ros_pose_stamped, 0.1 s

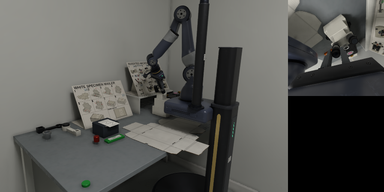R 314 -5 1010, 0 -50 -86, 96 -23 13, 28. Base. Camera -572 1160 1265, 65 -72 -22, -74 -67 2
pose: {position: {x: 0.3142, y: -0.0049, z: 1.0097}, orientation: {x: 0.769, y: 0.584, z: -0.158, w: 0.206}}
gripper: {position: 0.0278}
base: {forward: 0.0000, left: 0.0000, turn_left: 0.000}

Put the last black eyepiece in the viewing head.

pose: {position: {x: 0.3137, y: -0.0115, z: 0.9983}, orientation: {x: 0.769, y: 0.584, z: -0.159, w: 0.207}}
gripper: {position: 0.0243}
base: {forward: -0.0002, left: 0.0000, turn_left: 0.000}
